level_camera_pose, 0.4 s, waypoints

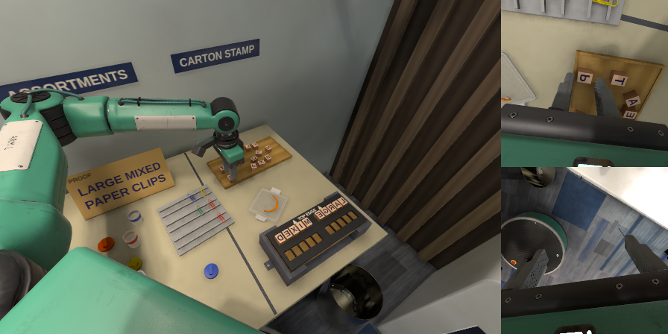R 600 252 -4, 0 100 0, 93 0 -37, 110. L -66 510 478, 1 100 -1, -53 1 85, 30. Base. Head 22 45. Camera 559, 0 71 70, 100 0 0
R650563249500600500593500463110 L484627369501600499447501585030 B500500500 E500500

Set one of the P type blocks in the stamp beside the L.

L484632370500600500446500584030 E499500
